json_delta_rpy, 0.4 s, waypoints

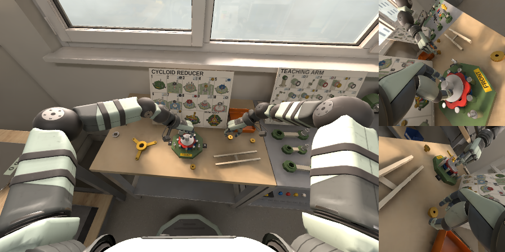R 546 -221 35, 0 0 -100, 8 100 0, 24, tips 12 14 105, 12 64 105, 6 37 63, -8 33 55. L 511 7 74, -2 -2 -100, -26 96 -1, 14, tips 12 -21 104, 13 -59 105, 6 -38 53, -8 -36 47. Base. Head 0 52. Camera 131 -1 643, 62 0 -79, -1 -100 0

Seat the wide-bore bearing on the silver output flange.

{"right": {"position": {"x": 0.0, "y": 0.0, "z": 0.1}, "rotation": {"roll": 0.0, "pitch": 0.0, "yaw": 0.1}, "thumb": {"thumb_x": 0.1, "thumb_y": 0.5, "thumb_z": 0.0}, "index": {"index_x": 0.0, "index_y": 0.5, "index_z": 0.0}, "middle": {"middle_x": 0.0, "middle_y": 0.0, "middle_z": -0.8}, "ring": {"ring_x": 0.0, "ring_y": -0.1, "ring_z": -0.6}}, "left": {"position": {"x": 0.2, "y": -0.5, "z": 11.5}, "grip": 0.18, "thumb": {"thumb_x": 0.1, "thumb_y": 0.7, "thumb_z": 0.0}, "index": {"index_x": 0.0, "index_y": 0.3, "index_z": 0.1}, "middle": {"middle_x": 0.0, "middle_y": 1.1, "middle_z": 7.5}, "ring": {"ring_x": 0.0, "ring_y": 2.1, "ring_z": 7.2}}, "base": {"forward": 0.0, "left": 0.1, "turn_left": 0.0}}
